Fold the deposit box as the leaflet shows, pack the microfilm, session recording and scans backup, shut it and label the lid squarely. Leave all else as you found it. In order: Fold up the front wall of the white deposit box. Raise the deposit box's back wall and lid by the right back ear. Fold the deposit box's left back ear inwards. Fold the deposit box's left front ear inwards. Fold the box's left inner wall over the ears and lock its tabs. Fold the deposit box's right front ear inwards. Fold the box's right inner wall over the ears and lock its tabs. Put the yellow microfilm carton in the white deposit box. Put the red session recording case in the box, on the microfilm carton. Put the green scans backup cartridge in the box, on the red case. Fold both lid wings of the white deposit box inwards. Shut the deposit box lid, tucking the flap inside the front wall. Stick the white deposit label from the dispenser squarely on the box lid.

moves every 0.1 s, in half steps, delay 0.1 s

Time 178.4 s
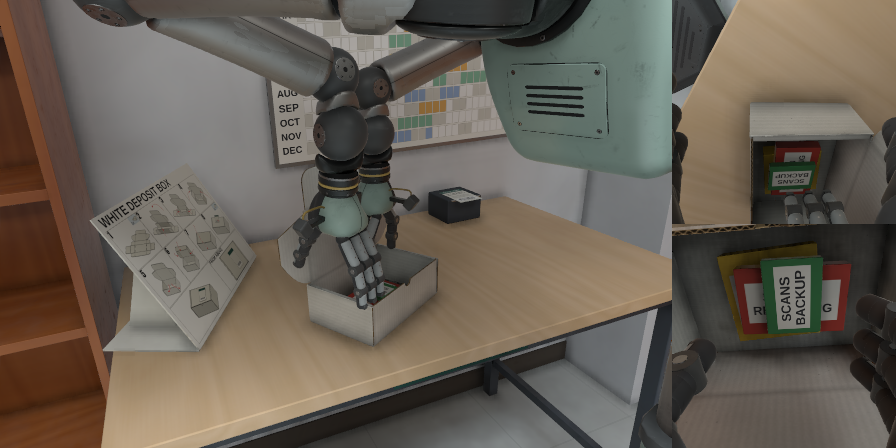C521 R513599464500600500438500422090t500445645i523552647m500553647r477553647e575498492 L492589420489599509423486562126t500575645i523426647m500426647r477426647e444482384

B497477535
B496467550
B495461559
B495459563
B495462559
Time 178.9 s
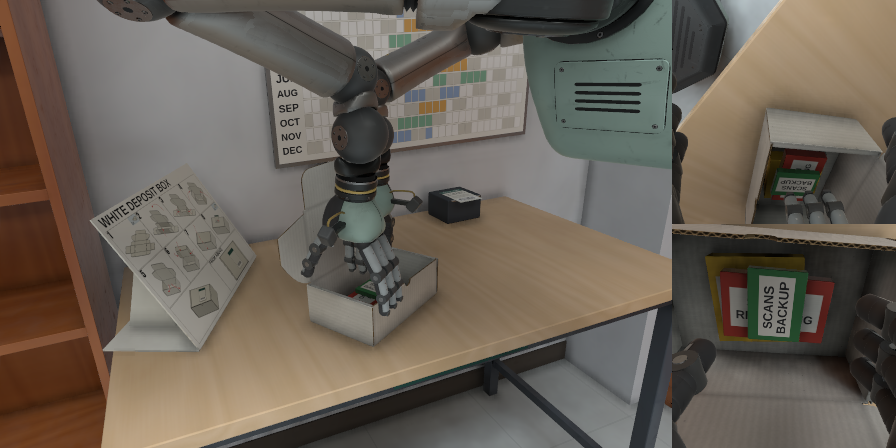C521 R513599459500600500451500413090t500445645i523552647m500553647r477553647e570498496 L499589412488599507414486549126t500575645i523426647m500426647r477426647e455482371

B496469549
B498480531
B499492513
hold
hold
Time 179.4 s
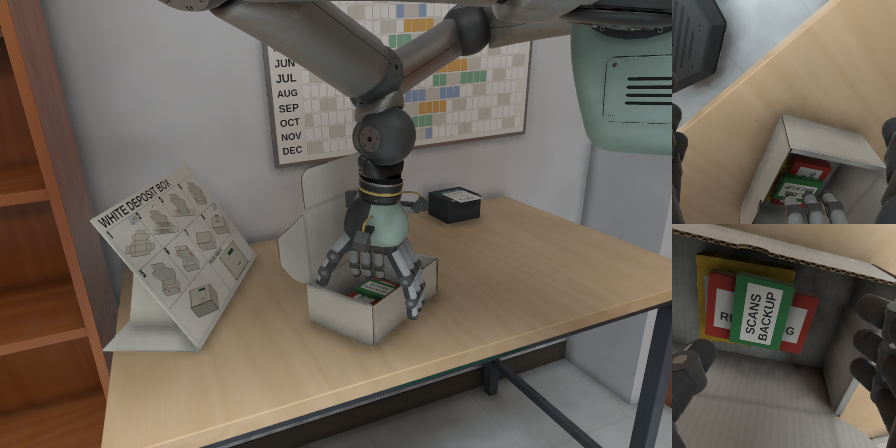C521 R513599456500600500463500407090t500445645i523552647m500553647r477553647e564498499 L505589407487599505408486538126t500575645i523426647m500426647r477426647e469482358

hold
hold
hold
hold
hold
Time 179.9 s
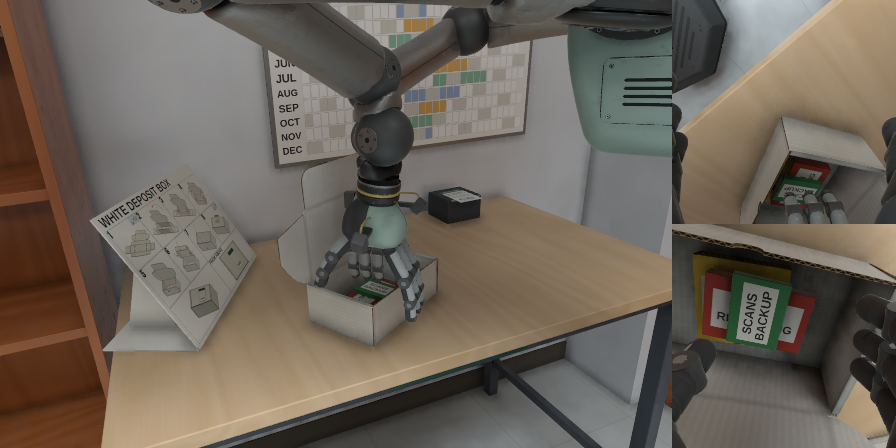C521 R513599455500600500463500407090t500445645i523552647m500553647r477553647e564498498 L505589406487599506409486538126t500575645i523426647m500426647r477426647e469482358

hold
hold
R520488525500484503500t500504500i500497500m500497500r500497500 L476470527503510494500t500496500i500503500m500504500r500504500
R539478551498468504500t500507500i500493500m500494500r500493500 L451442553505518487500t500492500i500507500m500507500r500507500
R545474564498462504500t500510500i500490500m500490500r500490500 L440430565503522486500t500490500i500509500m500510500r500510500
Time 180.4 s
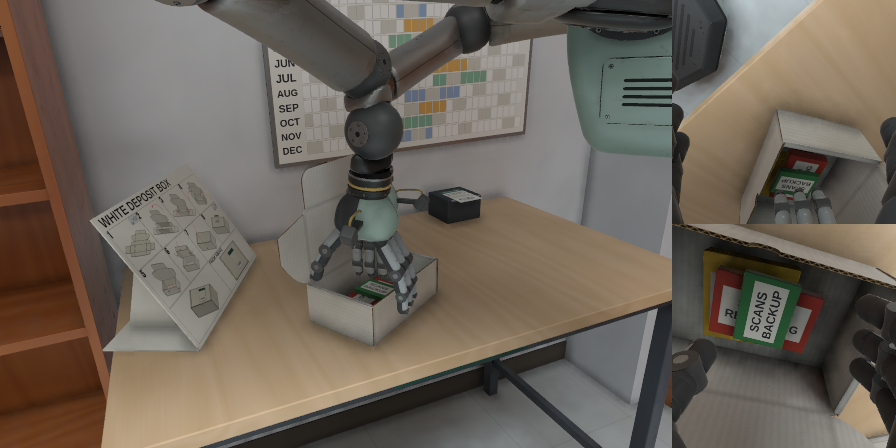C521 R515597458499600500470499404087t500447645i523551647m500552647r477552647e566497501 L501586410490599507410488542126t500573645i523428647m500428647r477429647e469481356

R545474564498462504500t500510500i500489500m500489500r500489500 L440432565503522486500t500489500i500510500m500510500r500510500
R544474563498462504500i500489500m500488500r500489500 L438430565506522486500t500491500i500510500m500510500r500510500e507464493
R543474561498462504500t500506500i500488500m500488500r500488500 L436434567506520486500t500492500i500511500m500511500r500510500
R544474560500462506500t500505500i500488500m500488500r500488500 L435454571505518487500t500494500i500511500m500511500r500511500
R544474560500464506500t500507500i500488500m500488500r500488500e569472540 L436480575505514490500t500494500i500511500m500511500r500511500
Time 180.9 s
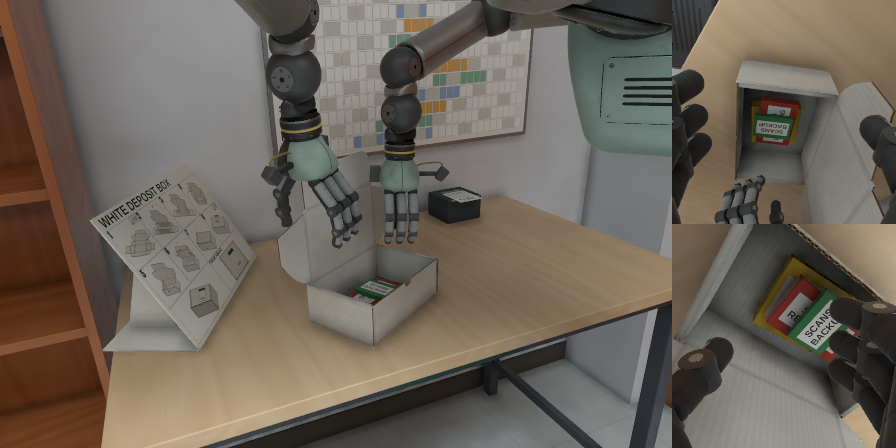C521 R526590475495600497506498400060t500458645i523535647m500535647r477535647e582490515 L484568428506599512419498558097t500559645i523445647m500444647r477444647e470471350

R543474559498464504500t500509500i500495500m500495500r500495500e565470533 L440514577502508496500t500494500i500511500m500511500r500511500
R541472560498462504500t500511500i500495500m500495500r500495500 L446534571500504500500t500493500i500511500m500511500r500511500
R537468558498462504500t500505500i500499500m500499500r500499500 L467528544t500492500i500511500m500511500r500511500
R536468554498462504500t500503499i500496499m500496499r500496499 L490512512t500491500i500511500m500511500r500511500
R531462545498462504500t500502500i500499500m500498500r500499500 Lt500490500i500512500m500512500r500511500
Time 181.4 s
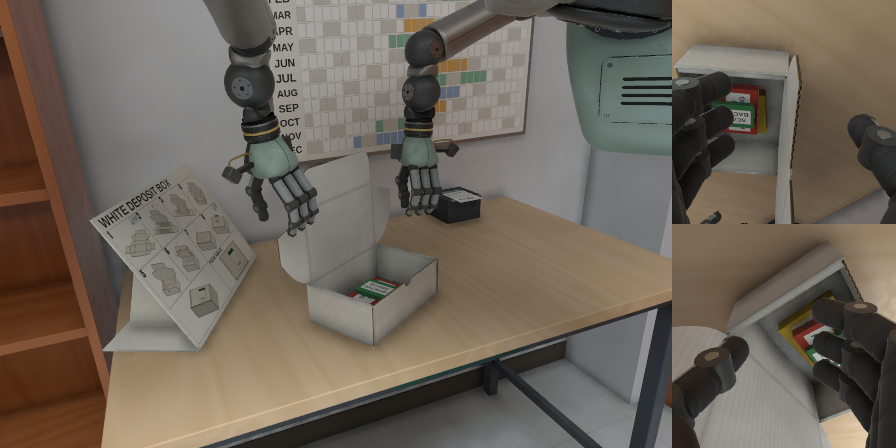C521 R536583492492599493540497408041t500468645i523526647m500527647r477526647e602482525 L471572445510599511423501563072t500551646i523461647m500461647r477461647e471474366

R525456539501462504500t500505500m500499500r500499500 Lt500490500i500512500m500512500r500512500
R513448532501462504500t500503499i500499500m500499500r500499500 L503498497t500490499i500506499m500506499r500506499
R499442528498462504500t500507498i500496499m500496499r500496499 Lt500490499i500505499m500505499r500506499
R475446529498464504500t500502500i500501500m500501500r500499500e493466493 Lt500490500i500503500m500503500
R453460532500466503500t500503500i500499500m500499500r500499500 Lt500489500
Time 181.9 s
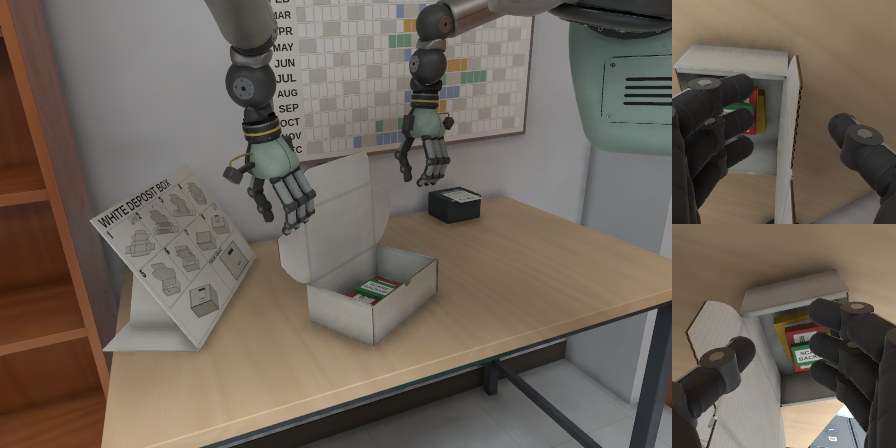C521 R539570501490599489570499428033t500473644i523523646m500523646r477523646e614475527 L471572444510599512422500563047t500537645i523473646m500473646r477473646e471474366

R433498534501480501500t500500501i500502501m500502501r500502501 Lt500498500i500501500m500501500
R426530535500492500500i500501500m500501500 Lt500495499i500504499m500504499r500504500
R452528522500498500500r500501500 Lt500497500i500501500m500501500r500501501
R484508506 Lt500499500r500499500
Lt500495499i500501500m500502500r500501500
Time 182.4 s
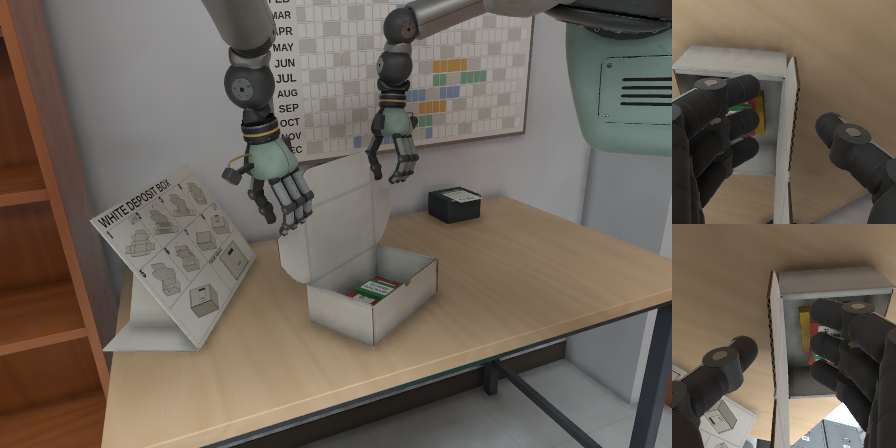C521 R524572509491599487579499438034t500473645i523525646m500525646r477525647e602474524 L470573444510599512422500563036t500530645i523476646m500476646r477476647e471474366

Lt500499500i500499500m500499500r500499500
R504498499 Lt500498500i500501500m500500499r500501500
Li500499500m500499500r500499500
Lt500499500
R499500499 L500500500
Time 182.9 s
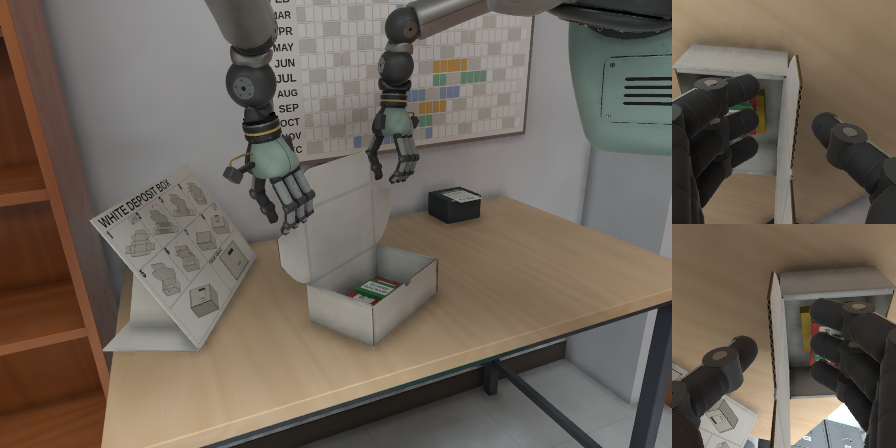C521 R525572509490599488578500438034t500473645i523525646m500525646r477525646e602474524 L471572444510599512422500563034t500528645i523476646m500476646r477476647e471474366

hold
hold
R503498497
hold
R500498503499500499500 L497500503500500497500
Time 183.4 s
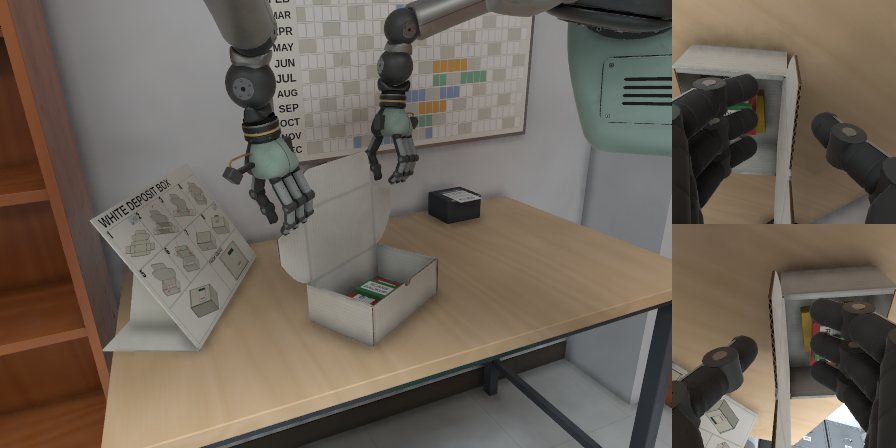C521 R525572509490599488578500438034t500473645i523525646m500525646r477525646e602474524 L471572444510599512422500563034t500527645i523475647m500475646r477475647e471474366

R494498508496502496500 L492500512497502494500
R491514508496504496500 L494514517497504494500t500497500i500503500m500503500r500503500
R493542498497502497500t500505499i500498500m500498500r500498500 L501540513t500496500i500505500m500505500r500505500
R499552493t500501500i500499500m500499500r500499500 L507552505t500496500r500505500
R500540492t500504500i500496500m500496500r500496500 L508542500t500496500i500505500m500505500r500505500
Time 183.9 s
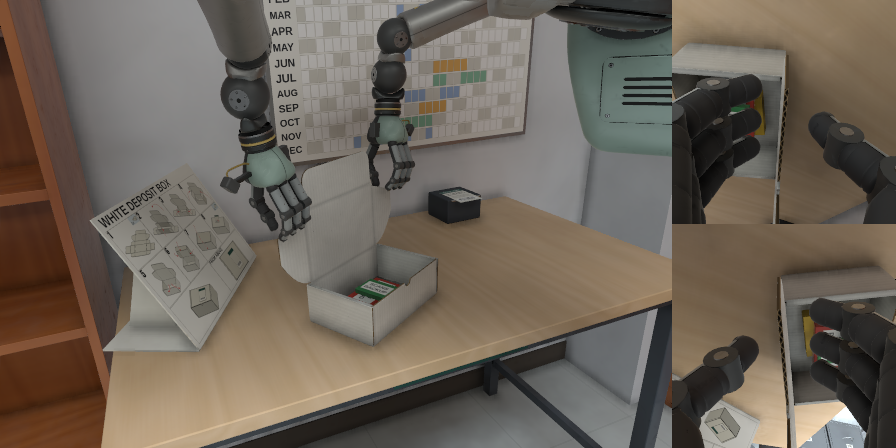C521 R523578510493599485577496437032t500475645i523524646m500524646r477524646e598477523 L470578448513599510424504564029t500525645i523478647m500478646r477478647e472477371

R500530492t500504500i500496500m500496500r500495500 L507530499t500496500i500504500m500504500r500504500
R500526492i500496500m500496500 L507524499t500496500
R500520494t500504500i500496500m500496500r500496500 L506520500t500498500i500501500m500501500
R501508499t500503499i500498500m500498500r500498500 L503510500t500493498i500504499m500503499r500504499
Rt500509497i500495499m500496499r500496499 Lt500498500i500501500m500501500r500501500
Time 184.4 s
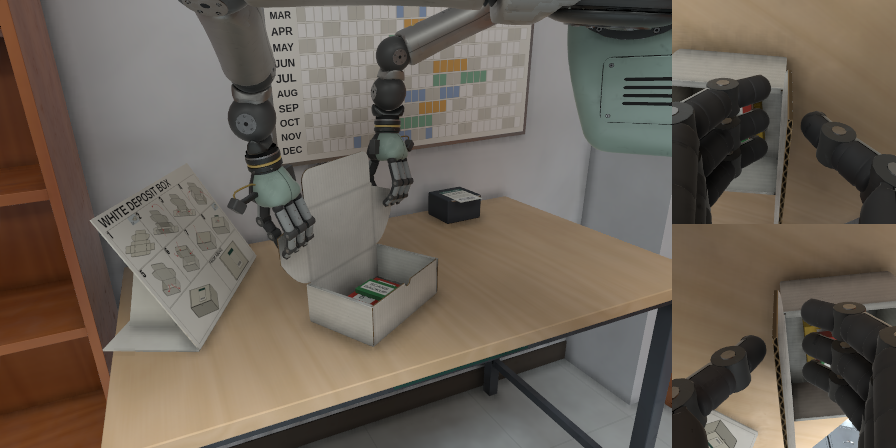C521 R522585509493599485577496437022t500480645i523519646m500519646r477519646e596482522 L471586448513599510424503564020t500520645i523483646m500483646r477483647e471482373

Rt500501500i500498500m500498500r500499500 Lt500496499i500502499m500502499r500502499
Rt500502501i500496500m500496500r500496500 Lt500501501i500500501m500500501r500500501
Rt500501502i500496501r500496501 Lt500498501i500504501m500503501r500504501
Rt500503501m500496500 Lt500497501m500503501
Rt500504500i500495500m500496500r500495500 Li500506500m500505500r500506500
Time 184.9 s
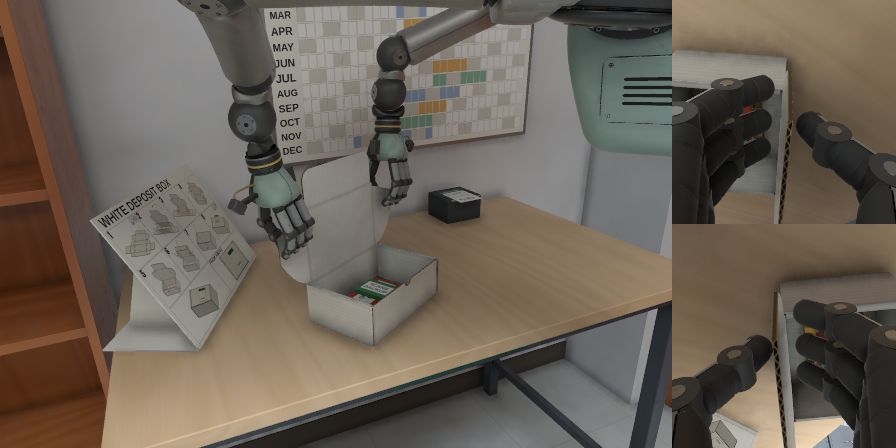C521 R523585509493599485577496437014t500483645i523514647m500515646r477514647e596482522 L471586448513599510424503564014t500517645i523486647m500485647r477486647e471482373

Rt500505500i500494500m500496500r500494500 Lt500495500i500506499m500506499r500506499
Rt500505500i500494500m500496500r500494500 Lt500495500i500506500m500506500r500506500
Rt500504500i500495500m500496500r500494500 Lt500495500i500506500m500505500r500506500
Rt500505500i500495499m500496500r500495499 Lt500495500m500505500
Rt500499500m500496500 Lt500499499i500501499m500501499r500502499
